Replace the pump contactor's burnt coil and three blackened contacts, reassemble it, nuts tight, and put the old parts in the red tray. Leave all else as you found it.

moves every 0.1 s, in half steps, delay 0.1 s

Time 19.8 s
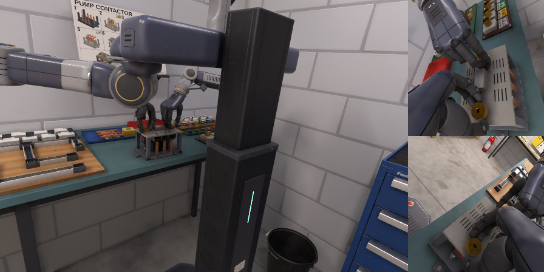C518 R471569492500600500434499425031t516523624i524570625m507569625r490541565l479539559e559527536 L446569472499600499446499416031t515476625i524430625m506430625r490460565l479461558e381518391

R495502497500584500500 L499500498500582500500l500500501
R497500497500580500500e516418491 L503502495500580500500
R502498496500574500500m500500501 L505500496500574500500m500497501
R505500496500570500500m500496500 L504500499500572500500m500496501
R503500497500570500500m501494499 L503500500500572500500e508506573
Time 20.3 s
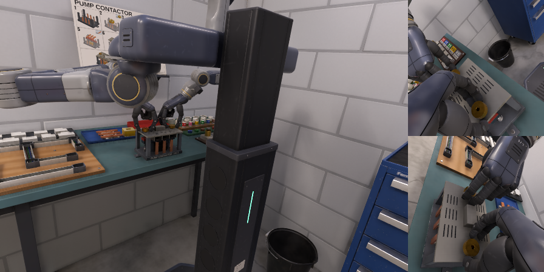C518 R469570492500600500402500481034t516523624i524569625m506576626r490540566l479539559e563511535 L445569472500600500406500466030t515476625i524430625m506432625r490459566l479461559e381528401

R502500499500574500500m501495498 L502500499498574501500
R500500500498578501500m501496499e406492520 L502500499500576503500e510494579
R499498498498586501500m500499500 L502500499500584500500m500501500
R499498498500596500500e342490504 L500500497500594500500e529484591
R495498504500578500500 L494498502500576500500e524472574
